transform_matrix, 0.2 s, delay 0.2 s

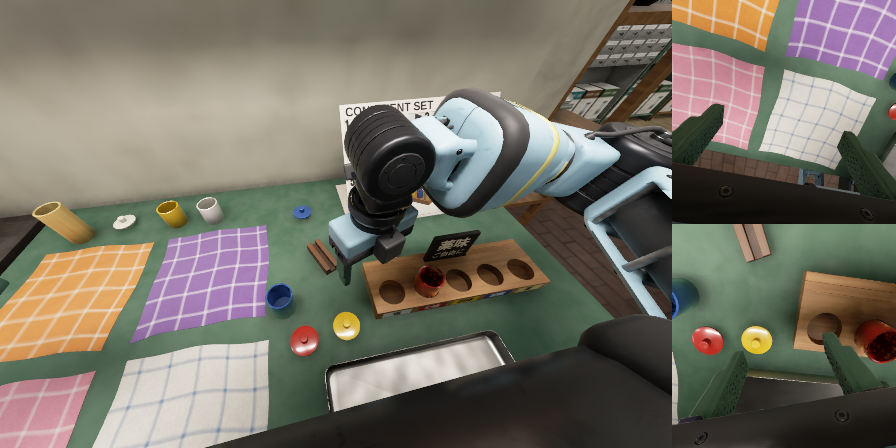R 389 -106 140, 1 -1 -100, 33 -95 1, 73. L 359 330 281, -1 0 -100, 0 -100 0, 110. Base. Head -12 48. Camera 206 -16 465, 65 -14 -74, -21 -98 0
right matrix: 0.946 0.325 0.010 0.389 0.325 -0.946 -0.009 -0.106 0.006 0.011 -1.000 0.140; gripper: 0.073
left matrix: 1.000 0.001 -0.007 0.359 0.001 -1.000 0.003 0.330 -0.007 -0.003 -1.000 0.281; gripper: 0.110
base: 0.000 0.000 0.000
head: -0.209 0.840

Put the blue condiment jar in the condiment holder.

right matrix: 0.903 0.430 0.010 0.397 0.430 -0.903 0.000 -0.022 0.009 0.004 -1.000 0.143
left matrix: 1.000 0.001 -0.007 0.359 0.001 -1.000 0.003 0.331 -0.007 -0.003 -1.000 0.280
